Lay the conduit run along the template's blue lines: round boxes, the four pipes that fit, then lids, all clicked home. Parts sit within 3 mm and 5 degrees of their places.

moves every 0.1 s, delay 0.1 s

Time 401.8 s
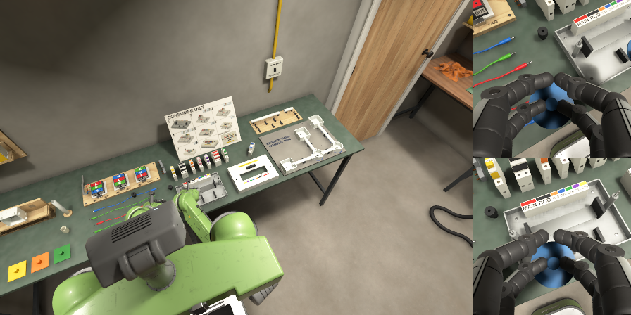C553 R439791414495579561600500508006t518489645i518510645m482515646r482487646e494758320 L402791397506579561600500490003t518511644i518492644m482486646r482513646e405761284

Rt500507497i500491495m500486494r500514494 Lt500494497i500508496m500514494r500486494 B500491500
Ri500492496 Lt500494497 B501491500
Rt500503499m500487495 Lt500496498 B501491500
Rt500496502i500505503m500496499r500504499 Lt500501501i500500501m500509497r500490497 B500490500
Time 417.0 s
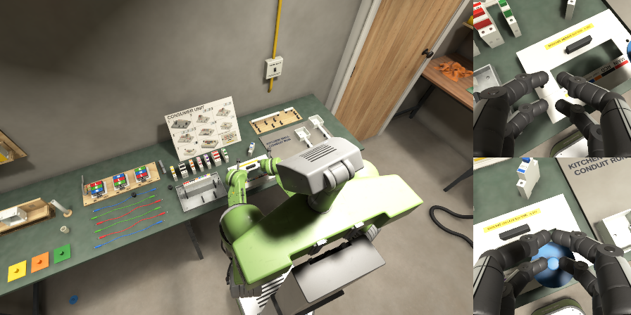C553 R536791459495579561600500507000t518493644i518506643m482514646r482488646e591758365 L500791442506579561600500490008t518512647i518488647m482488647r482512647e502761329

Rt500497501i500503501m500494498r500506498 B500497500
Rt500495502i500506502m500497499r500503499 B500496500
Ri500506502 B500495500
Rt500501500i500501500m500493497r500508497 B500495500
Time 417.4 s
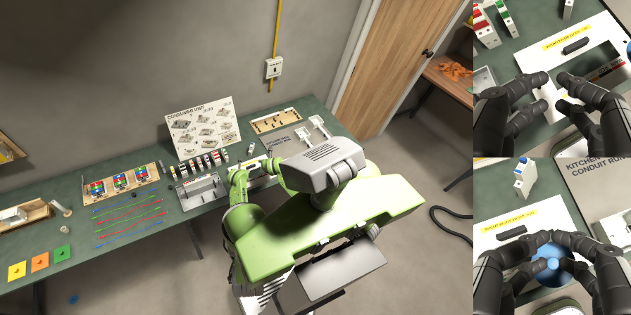C553 R538791459495579561600500507003t518489645i518509644m482515646r482487646e592758365 L501791443506579561600500490008t518512647i518488647m482488647r482512647e503761330

Rt500506498i500493497m500487495r500513495 B500495500
Rt500507497i500491496m500486494r500514494 B501494500
Rt500504498i500493497m500487495 B501494500
Rt500501499i500498499m500489496r500511495 B500493500
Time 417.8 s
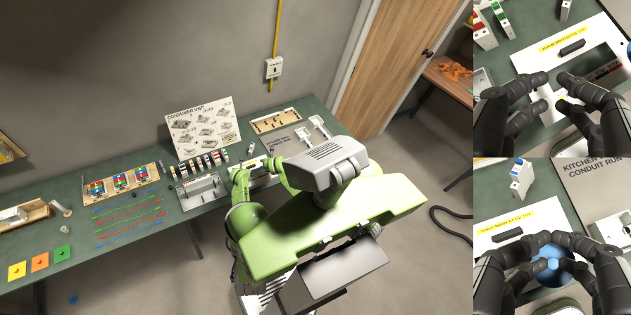C553 R540791460495579561600500507000t518493644i518506643m482514646r482488646e594758366 L503791444506579561600500490008t518512647i518488647m482488647r482512647e505761331

Rt500495502i500506502m500497499r500503499 B500493500
B500492500
Rt500497502i500504502m500496499r500504499 B500492500
Rt500503499i500496499m500490497r500510496 B500491500
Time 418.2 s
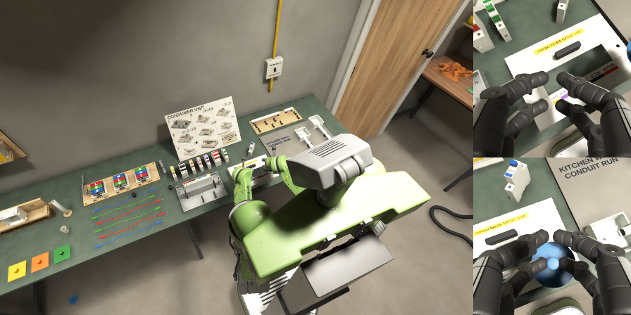C553 R543791462495579561600500507005t518489645i518510644m482515646r482487646e597758368 L506791445506579561599500490008t518512647i518488647m482488647r482512647e508761332

Rt500507497i500491497m500486495r500514494 B500491500
Rt500506497 B500490500
B501490500
Rt500497501i500503501m500494498r500506498 B501489500
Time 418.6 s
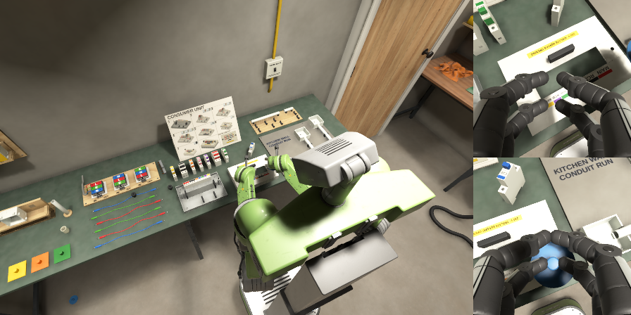C553 R547791463495579561600500507000t518493644i518505643m482514646r482487646e601758369 L510791447506579561600500490008t518512647i518488647m482488647r482512647e512761334

Rt500495502i500506502m500498499r500503499 B500489500
Ri500506502 B500489500
Rt500501500i500501500m500493497r500508497 B500488500
Rt500506498i500493497m500487495r500513495 B500487500
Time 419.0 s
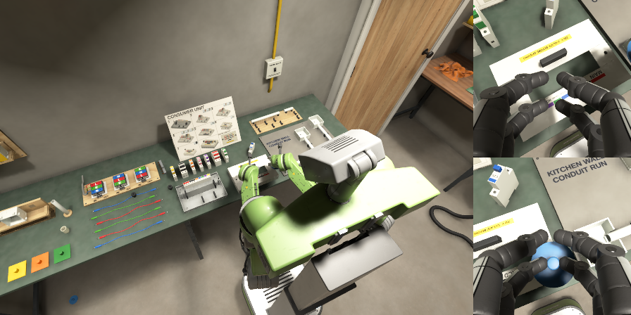C553 R551791465495579561600500507006t518488645i518510645m482515646r482487646e605758371 L514791449506579561600500490008t518512647i518488647m482488647r482512647e516761336

Rt500507497i500491496m500486494r500514494 B500487500
Ri500493497 B501487500
Rt500501499i500498499m500489496r500511495 B501487500
Rt500495502i500506503m500497500r500503499 B501487500
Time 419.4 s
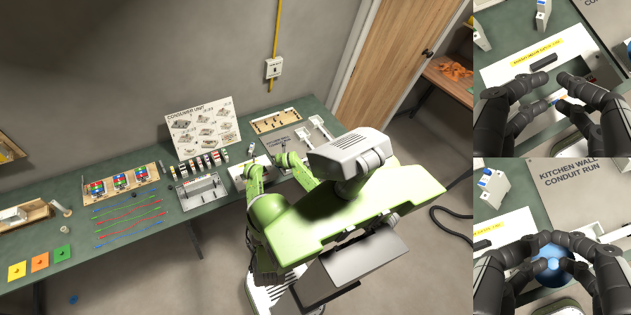C553 R556791468495579561600500507000t518493644i518506643m482514646r482488646e610758374 L519791451506579561599500490008t518512647i518488647m482488647r482512647e521761338

Ri500506502m500497499 B500486500
Rt500497501i500504502m500496499r500504499 B500485500
Rt500503499i500496498m500489496r500510496 B500485500
Rt500507497i500491496m500486494r500514494 B501485500
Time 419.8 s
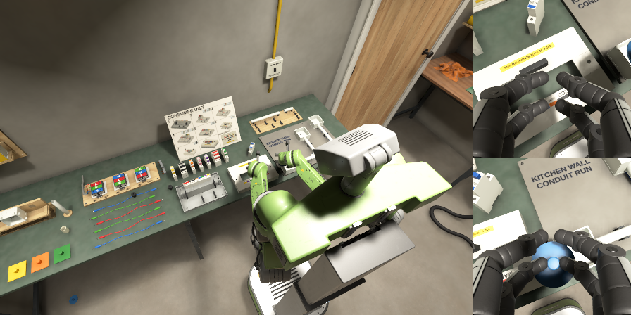C553 R562791470495579561600500507006t518489645i518511645m482515646r482487646e615758376 L525791454506579561600500490008t518512647i518488647m482488647r482512647e527761341

Rt500506497 B501485500
Rt500503498i500495498 B500485500
Rt500497501i500503502m500494498r500506498 B500484500
Rt500495502i500506502m500497499r500503499 B500484500
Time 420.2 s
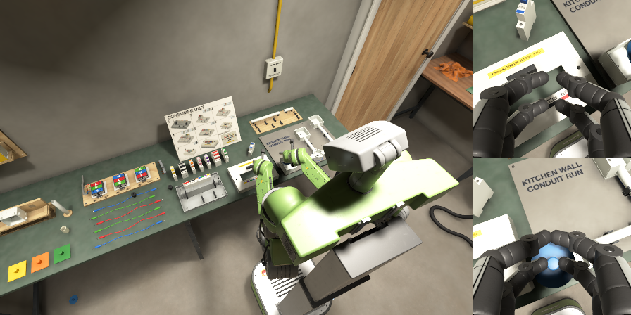C553 R568791473495579561600500507000t518493643i518506643m482514646r482488646e621758379 L531791457506579561599500490008t518512647i518488647m482488647r482512647e533761343

Ri500506502 B501484500
Rt500501500i500501500m500493497r500507497 B501483500
Rt500506498i500493497m500487495r500513495 B501483500
Rt500507497i500491496m500486494r500514494 B500483500
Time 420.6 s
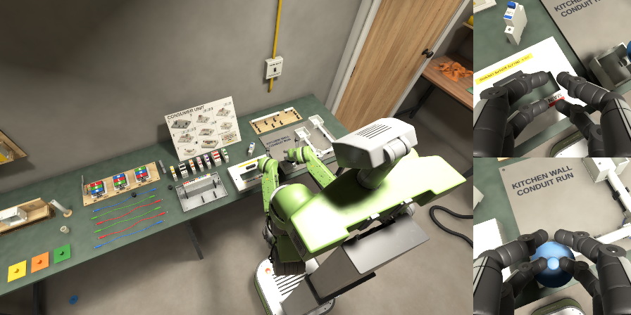C553 R574791476495579561600500507005t518489645i518510644m482515646r482487646e628758382 L537791459506579561599500490008t518512647i518488647m482488647r482512647e539761346

Rt500504498i500493497m500487495 B500483500
Rt500501499i500498499m500489496r500511495 B500482500
Rt500495502i500506502m500497499r500503499 B501483500
B501483500
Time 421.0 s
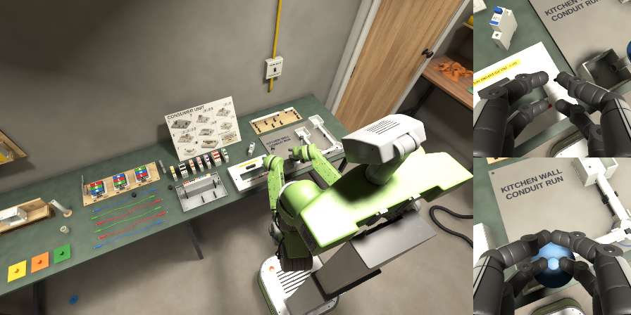C553 R581791479495579561600500507000t518492644i518506643m482514646r482488646e634758385 L544791463506579561600500490008t518512647i518488647m482488647r482512647e546761349

Rt500497502i500504502m500496499r500504499 B500482499
Rt500503499i500496499m500490496r500510496 B500482499
Rt500507497i500491497m500486495r500514494 B501482500
Rt500506497 B501482501
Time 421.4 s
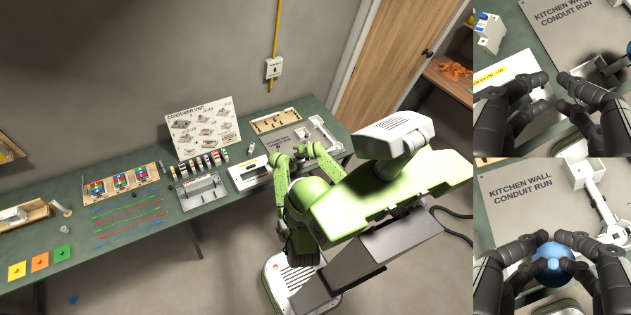C553 R588791483495579561600500507002t518490645i518509644m482515646r482487646e641758388 L551791466506579561599500490008t518512647i518488647m482488647r482512647e553761353

B500482500
Rt500497501i500503501m500494498r500506498 B500482500
Rt500495502i500506502m500497499r500503499 B501482500
B501482500
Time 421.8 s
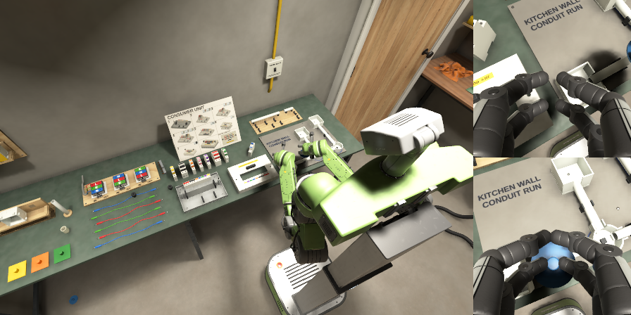C553 R595791486495579561600500507000t518491644i518506643m482514646r482487646e648758392 L558791469506579561599500490008t518512647i518488647m482488647r482512647e560761356

Rt500501500i500501500m500493497r500508497 B500482500
Rt500506498i500493497m500487495r500513495 B500482500
Rt500507497i500491496r500514494 B500482500
Rt500504498i500493497m500487495 B501482500
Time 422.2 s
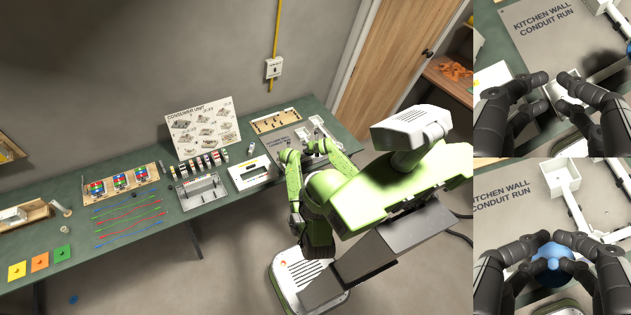C553 R602791489495579561600500507000t518492644i518507643m482514646r482488646e655758395 L565791472506579561599500490008t518512647i518488647m482488647r482512647e567761359

Rt500501499i500498499m500489496r500511495 B501482500
Rt500495502i500506503m500497499r500503499 B501482500
B500482500
Rt500497501i500504502m500496499r500504499 B500482500
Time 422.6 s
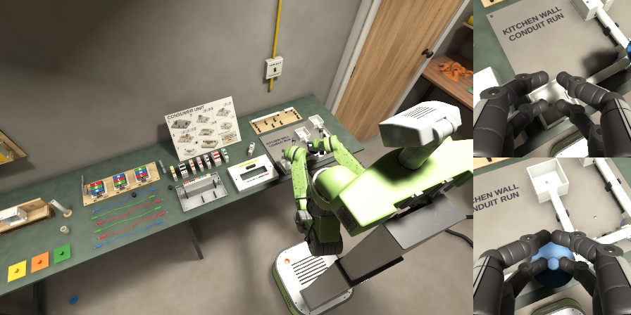C553 R609791493495579561600500507001t518491645i518508644m482515646r482487646e662758398 L572791476506579561599500490008t518512647i518488647m482488647r482512647e574761363

Rt500503498i500496498m500490496r500510496 B500482500
Rt500507497i500491496m500486495r500514494 B501483500
B501483500
Rt500503499m500487495 B500483499
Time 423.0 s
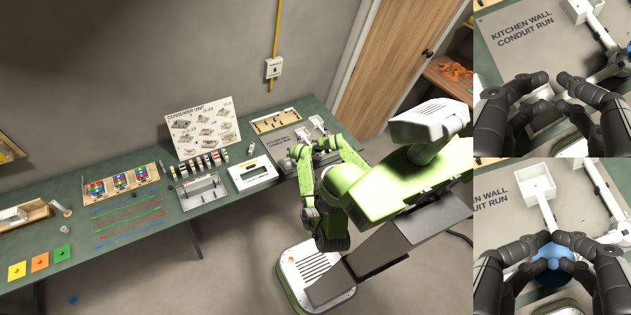C553 R616791495495579561600500507000t518493643i518506643m482514646r482488646e670758401 L579790479506579561599500490008t518512647i518488647m482488647r482512647e581761366

Rt500497501i500503501m500494498r500506498 B500483500
Rt500495502i500506502m500497499r500503499 B501483500
B501483500
Rt500501500i500501500m500493497r500508497 B500484500
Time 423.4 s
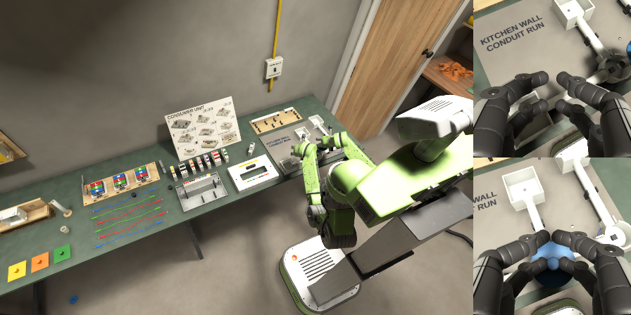C553 R623791499495579561600500507003t518490645i518509644m482515646r482487646e676758404 L586791482506579561599500490008t518512647i518488647m482488647r482512647e587761369

Rt500506498i500493497m500487495r500513495 B500484500
Rt500506497i500491496r500514494 B500484500
Rt500504498i500493497m500487495 B501485500
Rt500501499i500498499m500489496r500511495 B501485500
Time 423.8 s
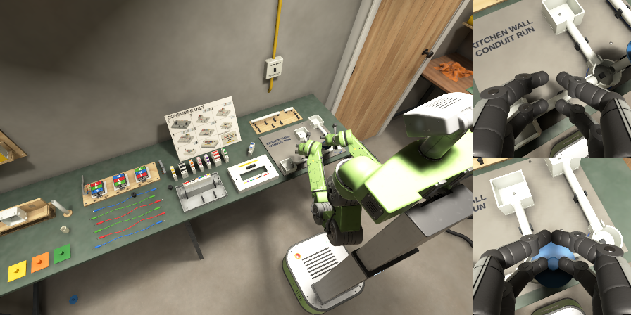C553 R629791501495579561600500507000t518493644i518506642m482514646r482488646e683758407 L592791485506579561599500490008t518512647i518488647m482488647r482512647e594761372

Rt500495502i500506503m500497499r500503499 B501485500
B500485500
Rt500497502i500504502m500496499r500504499 B500486500
Rt500503499i500496498m500490496r500510496 B500486500
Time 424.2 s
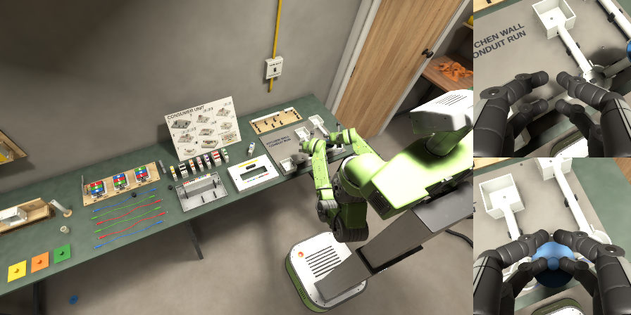C553 R635791504495579561600500507005t518489645i518510645m482515646r482487646e688758410 L598791488506579561599500490008t518512647i518488647m482488647r482512647e600761375

Rt500507497i500491496m500486495r500514494 B500487500
B500487500
Ri500495498m500487495 B501487500
Rt500497501i500503501m500494498r500506498 B501487500
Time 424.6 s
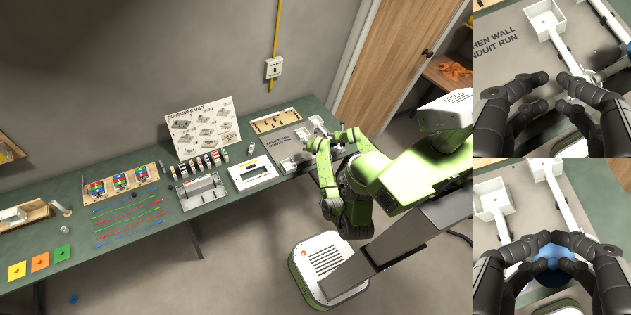C553 R640791506495579561600500507000t518493644i518506643m482514646r482488646e694758412 L603791490506579561599500490008t518512647i518488647m482488647r482512647e605761377

Rt500495502i500506502m500497499r500503499 B500488500
B500489500
Rt500501500i500501500m500493497r500508497 B500489500
Rt500506497i500493497m500487495r500513494 B501489500
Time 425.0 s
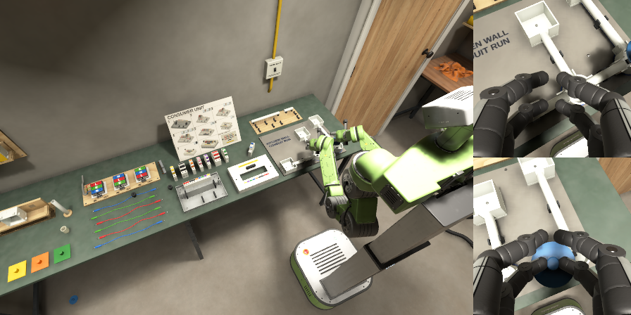C553 R645791509495579561600500507006t518488645i518510644m482515646r482487646e698758415 L608791492506579561599500490008t518512647i518488647m482488647r482512647e610761379

Ri500491497r500514494 B500489500
Rm500487495 B500490500
Rt500501500i500498500m500489496r500511496 B500491500
Rt500495502i500506502m500497499r500503499 B501491500
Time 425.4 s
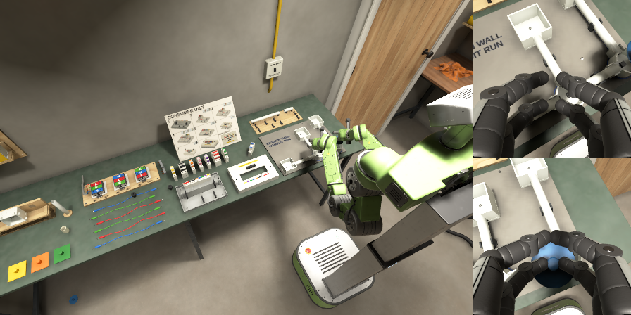C553 R649791511495579561600500507000t518492643i518505643m482514646r482488646e703758417 L612791494506579561599500490008t518512647i518488647m482488647r482512647e614761381

B500491500
Rt500497502m500496499r500505499 B500492500
Rt500503499i500496498m500490496r500510496 B500493500
Rt500507497i500491496m500486494r500514494 B501493500
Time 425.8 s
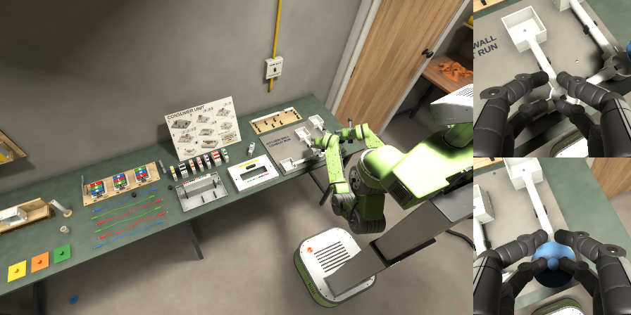C553 R652791512495579561600500507006t518488645i518511644m482515646r482487646e706758418 L615791496506579561599500490008t518512647i518488647m482488647r482512647e617761382

Rm500486495 B500493500
Ri500495498m500487495 B500494500
Rt500498501i500504502m500494498r500506498 B500495500
Rt500495502i500507503m500497499r500503499 B500495500
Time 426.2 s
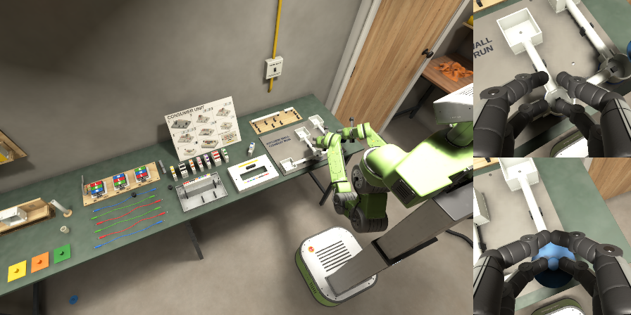C553 R655791513495579561600500507000t518492644i518505642m482514646r482488646e709758419 L618791497506579561599500490008t518512647i518488647m482488647r482512647e620761384

Rt500496502 B500495500
Rt499500500i500500501m500493497r500507497 B500496500
Rt500506498i500492497m500487495r500513495 B500497500
Rt500506497i500491496m500486495r500514494 B500497500
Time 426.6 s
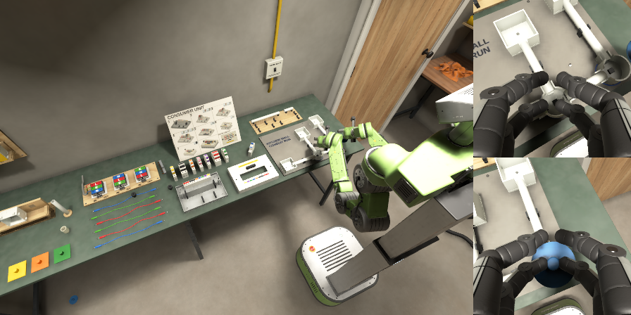C553 R657791514495579561600500507005t518489645i518510645m482515646r482487646e710758420 L620791497506579561599500490008t518512647i518488647m482488647r482512647e622761385

B500497500
Rt500501499i500498499m500489496r500511496
Rt500495502i500506502m500497499r500503499 B500499500
hold
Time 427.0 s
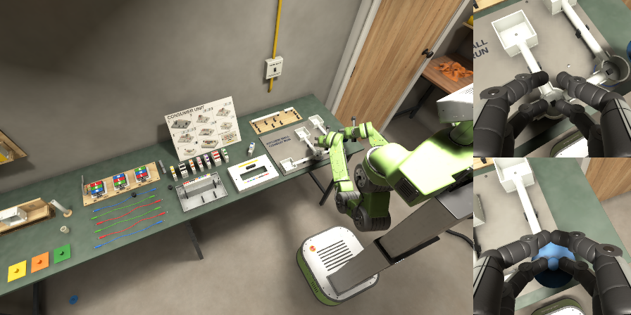C553 R657791515495579561600500507000t518492643i518506643m482514646r482488646e711758421 L621791498506579561599500490008t518512647i518488647m482488647r482512647e623761385

Rt500498501i500503501m500495498r500506498
Rt500504498i500495498m500489496r500512495
Rt500507497i500491496m500486494r500514494
Rm500487495
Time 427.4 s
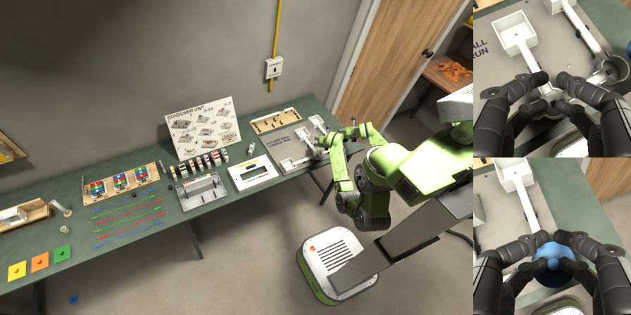C553 R657791515495579561600500507001t518491644i518508643m482515646r482488646e712758421 L620791498506579561599500490008t518512647i518488647m482488647r482512647e623761385

Rt500503499i500496498m500487495
Rt500496502i500505502m500496499r500504499
Rt500495502i500506503m500497499r500503499
hold
Rt500501500i500498500m500491497r500509497
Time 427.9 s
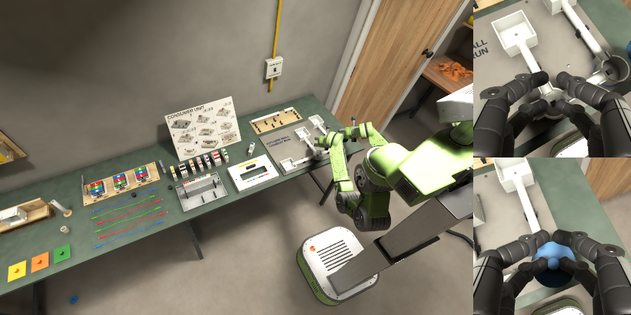C553 R657791515495579561600500507004t518489645i518510644m482515646r482487646e711758421 L621791498506579561599500490008t518512647i518488647m482488647r482512647e623761385

Rt500507497i500491496m500486494r500514494
R500500499m500486495
R499505499t500504498i500494497
R497512499t500499500i500501500m500491497r500509496
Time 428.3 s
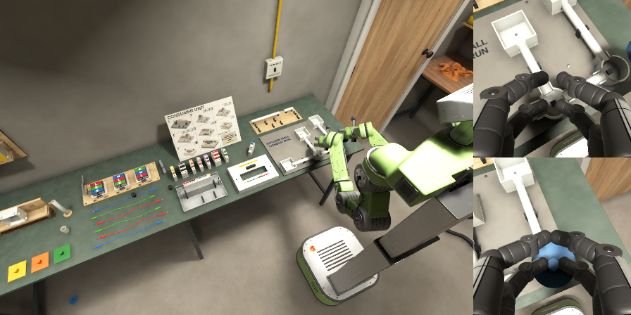C553 R657791515495579561600500507000t518493643i518506643m482514646r482488646e711758421 L620791498506579561599500490008t518512647i518488647m482488647r482512647e623761385

R496520499t500495502i500506502m500497499r500503499
R495523499
R497519499t500498501i500503501m500495498r500506498
R499512498t500504499i500495498m500489496r500511496
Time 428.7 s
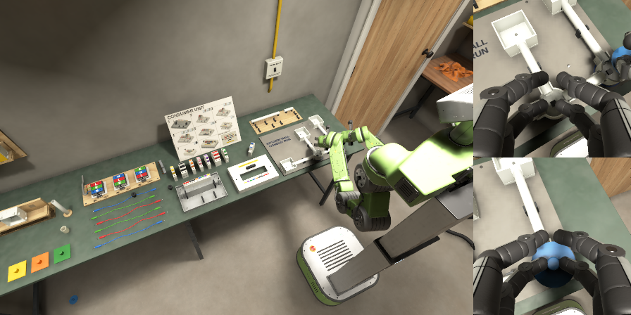C553 R655800515495579561600500507006t518489645i518510644m482515646r482487646e711760421 L620791498506579561599500490008t518512647i518488647m482488647r482512647e623761385

R500505499t500507497i500491496m500486494r500514494
R500501499i500492497m500486495
hold
Rt500496502i500505503m500496499r500504499
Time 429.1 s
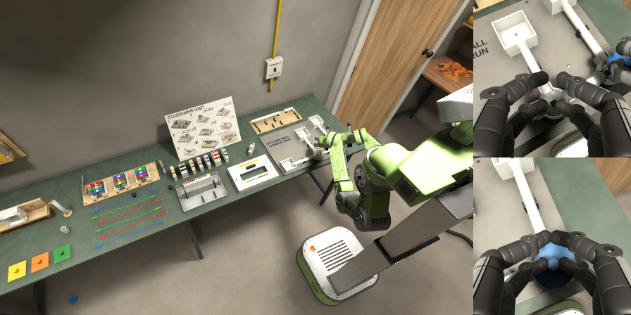C553 R655802514495579561600500507000t518493644i518505642m482514646r482488646e711761421 L621791498506579561599500490008t518512647i518488647m482488647r482512647e623761385

Rt500495502i500506503m500497499r500503499
Ri500506502
Rt500502499i500498498m500491496r500509496
R500503499500500499500t500507497i500491496m500486494r500514494
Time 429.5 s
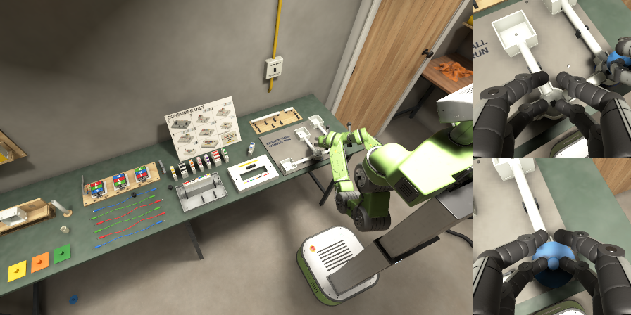C553 R655802515495579561600500507006t518488645i518511645m482515646r482487646e711761421 L620791498506579561599500490008t518512647i518488647m482488647r482512647e623761385

R500508500i500491496
R499512500t500504498m500487495
R500513499t500497501i500503501m500494498r500506498
R500511500t500495502i500506503m500497500r500503499
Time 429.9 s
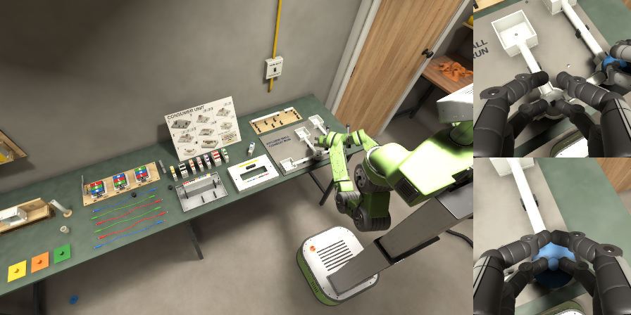C553 R655806515496579561600499507000t518493644i518506643m482514646r482488646e711762421 L620791498506579561599500490008t518512647i518488647m482488647r482512647e623761385

R500509501m500497499
R501510501t500501500i500501500m500493497r500507497
R501512501t500506497i500493496m500487495r500512495
R501514502i500491496m500486495r500513495
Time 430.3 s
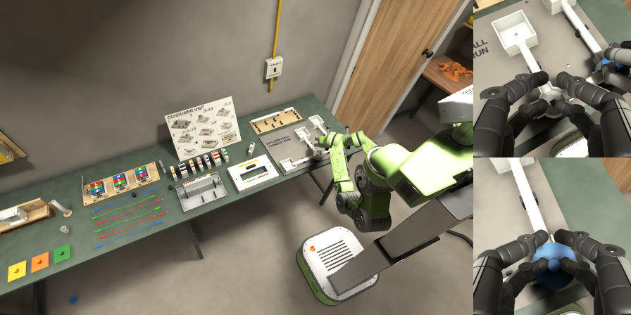C553 R655807515496578562600500507004t518490645i518510644m482516645r482488645e711763421 L621790497506579561599500490008t518512647i518488647m482488647r482512647e623761385

R502516502t500504498m500486496r500512496
R502515502t500501500i500498500m500488498r500510498
Rt500495502i500506503m500496501r500502501
hold
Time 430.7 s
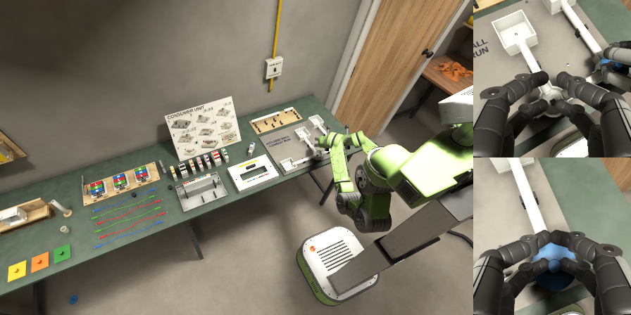C553 R655808515496578562600500507000t518492644i518506643m482516644r482489644e710763422 L621790497506579562599500490008t518512647i518488647m482488647r482512647e623761385

Rt500497501i500504501m500495500r500503500
Rt500503499i500496498m500489498r500508498
Rt500507497i500491495m500486496r500512496
Ri500492497
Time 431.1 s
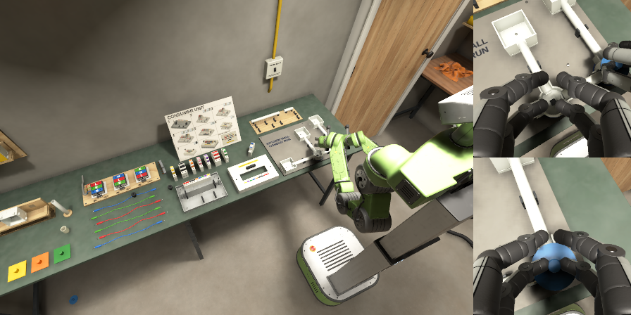C553 R655808515496579562600500507002t518490644i518508644m482516644r482489644e710763422 L621790497506579562599500490008t518512647i518488647m482488647r482512647e623761385

hold
Rt500500501i500500501m500490498r500508498
Rt500495502i500506503m500496501r500502501
Ri500506502
R502515502t500498501i500503501m500494500r500504500
R502513502i500501500r500503500
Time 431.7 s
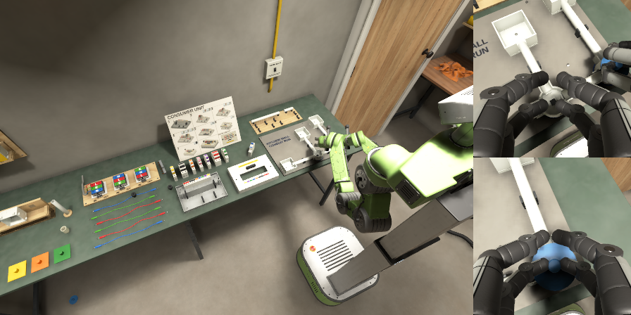C553 R654808515496579562600500507004t518489645i518509645m482516644r482489644e710763422 L621790497506579562599500490008t518512647i518488647m482488647r482512647e623761385

R501510501t500496500i500505500m500499501r500497501
R501506500t500490501i500511501m500506502r500490502
R501502500t500488501i500513502m500508502r500487502
R500494499t500491501m500510503r500486503
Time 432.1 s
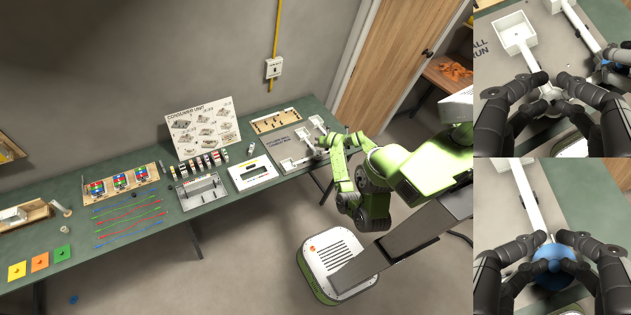C553 R655808515496579561600499507013t518485645i518514645m482516644r482488644e710763422 L621790497506579561599500490008t518512647i518488647m482488647r482512647e623761385

R500482499500500500500m500510503r500487503
R505473503500500500500m500505501r500494501
R515471509498500500500m500501500r500499500
R525475518497500500500t500495500i500506500m500503500r500497500
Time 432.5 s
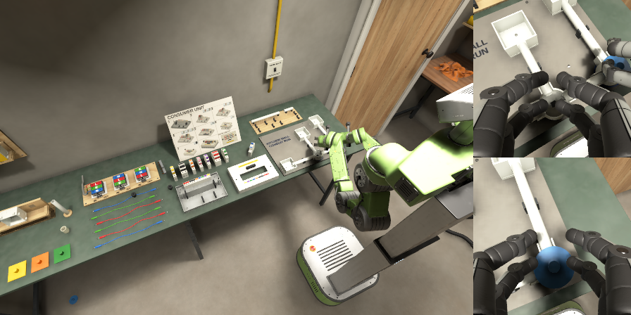C553 R655802516496579561600499508031t518476647i518523647m482526647r482474647e710761422 L620791498506579561599500490008t518512647i518488647m482488647r482512647e623761385

R533480526496501500500t500489500i500511500m500509500r500492500
R538485530495501499500t500485500i500516500m500514500r500486500
R541488530495500499500t500483500i500518500m500518500r500483500
R544489527495500500500t500483500i500518500m500518500r500482500
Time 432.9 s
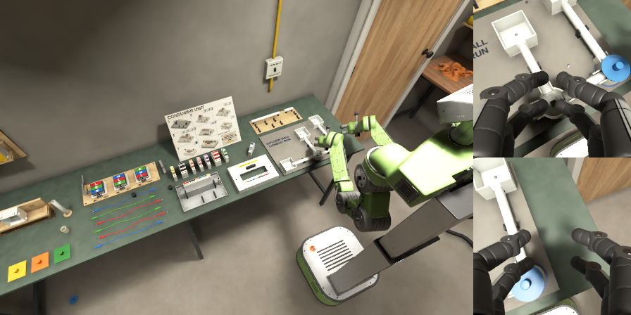C553 R668793526496583556600499507050t518467647i518532647m482532647r482468647e709758427 L621790498506579561599500490008t518512647i518488647m482488647r482512647e623761385

R546490523495501500500
R547491519495501499500
R549492516494501499500
R550493514494501499500
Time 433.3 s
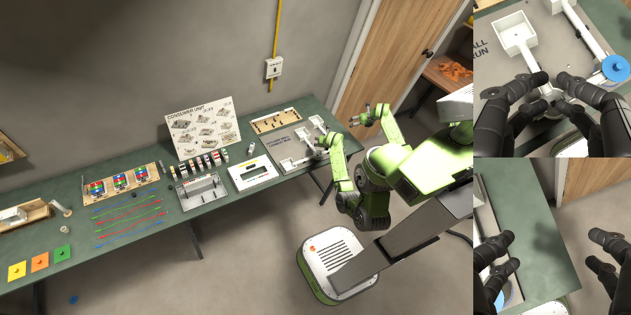C553 R687789537497587549600500507083t518450647i518549647m482549647r482451647e709754434 L621791498506579561599500490008t518512647i518488647m482488647r482512647e623761385

R550494513495501499500i500501500
R549495510495501499500e510488517 Le500501501
R545495508495500500500
R537495505496500500500
